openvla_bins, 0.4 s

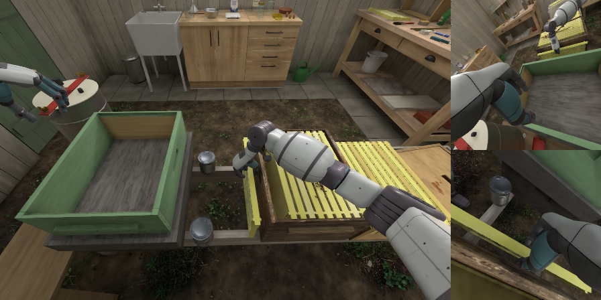R 112 115 854, 36 61 71, -93 25 26, 22, tips 21 28 153, 23 87 154, 8 54 93. L -550 -118 547, 0 65 76, -81 44 -38, 58, tips 22 -18 153, 30 -97 155, 6 -97 154. Base. Head 0 49. Camera 1419, 0 -66 -75

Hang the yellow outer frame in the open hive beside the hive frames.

118 124 123 128 92 160 46 128 128 128 128 128 128 128 128 128 128 128 128 128 128 128 125 128 128 128 128 128 128 128 128 128 128 128 128 128 128
